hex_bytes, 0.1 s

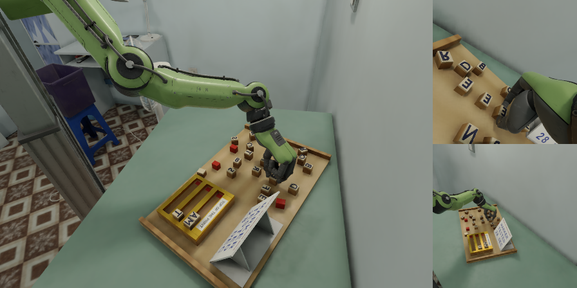R 115 506 448, -17 97 -16, 73 2 -68, 8, tips 15 29 124, 16 61 124, 7 43 71, -10 40 63. Base. Camera 1361, -5 64 76, 100 8 0

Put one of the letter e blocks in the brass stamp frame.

7EA8017A97E17EB809FFF800800800800800800800800800800800800800800800
